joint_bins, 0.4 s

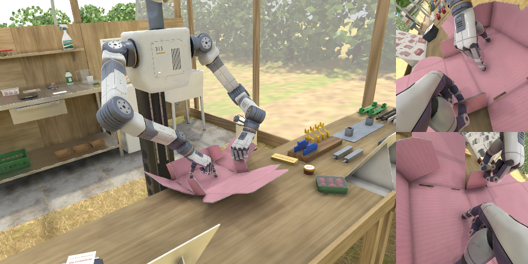R joints 60 25 -126 104 -3 -41 84, 345 -2 14, 1 2 -100, 63 78 2, 69, tips 14 -13 122, 19 100 126, 6 43 74, -10 40 66, -22 39 60. L joints 14 34 -34 97 65 -65 -62, 438 137 72, 9 0 -100, -7 100 -1, 0, tips 17 -37 106, 19 -51 108, 7 -45 63, -10 -43 56, -22 -42 51. Torso joints 861. Base. Camera 1260 -653 669, -77 53 -36, 59 81 -7

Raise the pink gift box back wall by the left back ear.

128 128 128 128 128 128 128 144 128 128 128 127 128 127 128 128 128 128 128 128 128 128 128 80 142 132 166 89 187 117 0 128 128 128 128 128 128 128 128 128 128 128 128 128 128 128 128 128 128 128
